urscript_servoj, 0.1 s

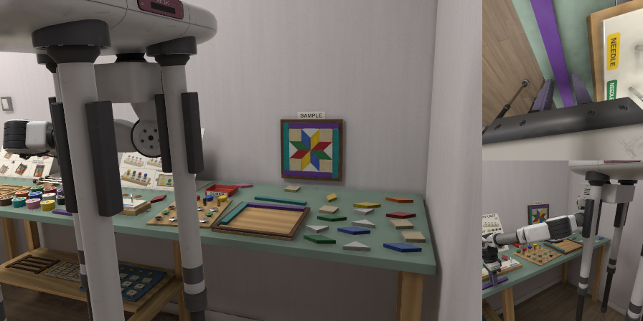R joints -113 92 107 92 88 73 113, 436 502 21, 0 -1 -100, 100 -2 0, 35. Torso joints 666. Base. Camera -584 -583 479, 90 38 -21, 38 -93 -4
servoj([-1.9701, 1.6136, 1.8756, 1.6037, 1.5276, 1.2730, 1.9716])
rq_move(173)
set_torso([0.666])
set_base([0.000, 0.000, 0.0000])

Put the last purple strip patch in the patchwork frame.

rq_move(205)
set_base([0.000, 0.000, 0.0001])
